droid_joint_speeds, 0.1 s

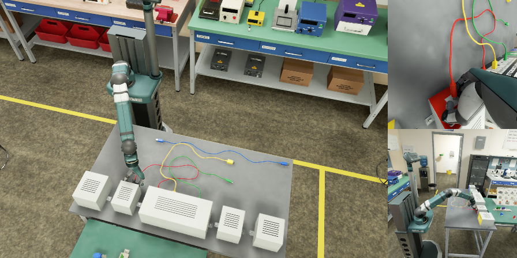R joints -28 54 63 33 -91, 721 315 893, 64 -34 -69, -12 84 -53, 14, tips 15 25 106, 17 67 108, 6 43 74. Torso joints 581. Base. Camera 1359 838 2369, -59 -17 -79, -28 96 0

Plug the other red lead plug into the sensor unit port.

[-0.01, -0.17, 0.33, -0.31, 0.34, 0.83, 0.000, 0.000, 0.000, 0.000, 0.000, 0.000, 0.000, 0.000, 0.000, 0.000, 0.000, 0.000, 0.00]
